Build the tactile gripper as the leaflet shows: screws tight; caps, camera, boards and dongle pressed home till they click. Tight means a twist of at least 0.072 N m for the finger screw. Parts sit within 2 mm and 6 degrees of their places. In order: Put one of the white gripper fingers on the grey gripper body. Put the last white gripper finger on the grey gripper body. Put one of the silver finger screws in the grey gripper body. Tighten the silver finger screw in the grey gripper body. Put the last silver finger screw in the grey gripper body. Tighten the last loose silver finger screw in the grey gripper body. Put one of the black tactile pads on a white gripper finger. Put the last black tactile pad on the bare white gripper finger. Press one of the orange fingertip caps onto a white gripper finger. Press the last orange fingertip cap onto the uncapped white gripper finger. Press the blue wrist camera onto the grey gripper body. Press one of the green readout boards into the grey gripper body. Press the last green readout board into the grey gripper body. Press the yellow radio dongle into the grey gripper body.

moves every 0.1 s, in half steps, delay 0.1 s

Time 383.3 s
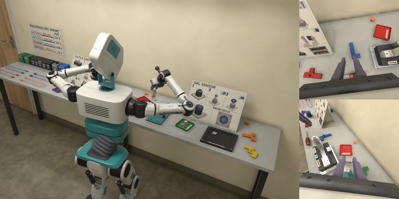C531 R505743700464574557584499554029e563725603 L409761728522590539588500452030e323716687

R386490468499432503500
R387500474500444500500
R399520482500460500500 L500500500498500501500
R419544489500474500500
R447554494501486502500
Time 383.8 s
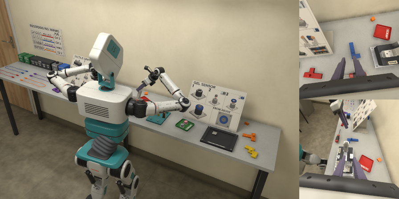C531 R477746695442574534551500586029e557729618 L409761728521590538588500452030e323716687

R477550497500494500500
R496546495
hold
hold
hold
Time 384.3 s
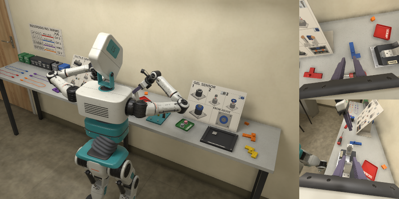C531 R472748695439571535548498588029e556732618 L409761727522590538588499452030e323716687

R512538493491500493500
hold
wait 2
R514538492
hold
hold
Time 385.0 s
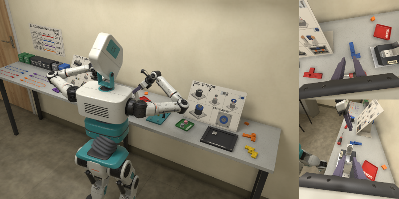C531 R472748695439571535548498588029e556732619 L409761727522590538588499452030e323716687

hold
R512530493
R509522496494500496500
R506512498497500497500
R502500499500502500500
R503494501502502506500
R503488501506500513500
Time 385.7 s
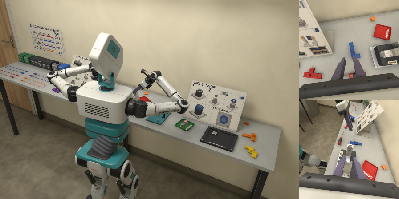C531 R472748695438570535548498588029e556733618 L410761728521590538588500452030e323716687

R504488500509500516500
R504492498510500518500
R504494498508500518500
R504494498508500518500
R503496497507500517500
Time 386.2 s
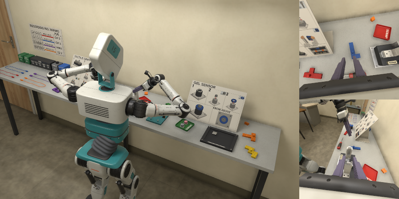C531 R473745695428557540548499588029e558738610 L410760728522590538588499452030e323716687

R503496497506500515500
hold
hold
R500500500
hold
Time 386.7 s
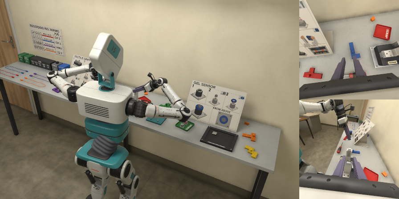C531 R473745694424550542548499588029e559740606 L409761728521590538588499452030e323716687

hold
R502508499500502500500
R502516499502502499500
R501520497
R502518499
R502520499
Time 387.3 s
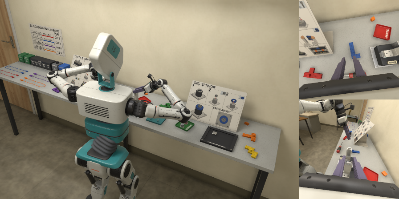C531 R473746694424548544549498587029e559741604 L409760727522590538588499452030e323716687

hold
R504520498497500497500
R502506499
hold
hold
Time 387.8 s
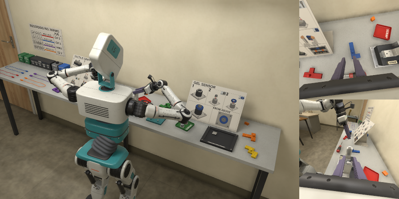C531 R473748694424549544549498587029e559742604 L409761727521590538588500452030e323716687

hold
hold
hold
R500506500499500498514
R500506500499500498512
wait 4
R502498499
